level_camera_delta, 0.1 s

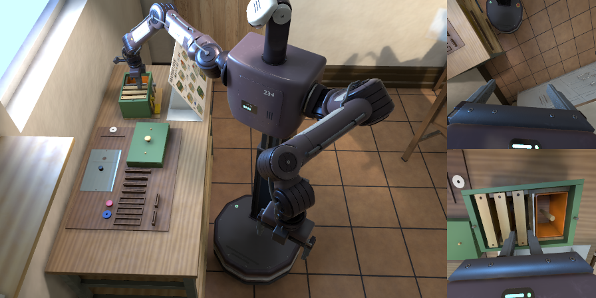R -430 1257 1456, 1 100 0, -4 0 100, 26. L 141 863 408, 0 100 0, 85 0 -53, 110. Base. Camera 2266, 0 77 63, 100 1 0

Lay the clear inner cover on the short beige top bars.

R495482483500509500500 L501500500 B500500500
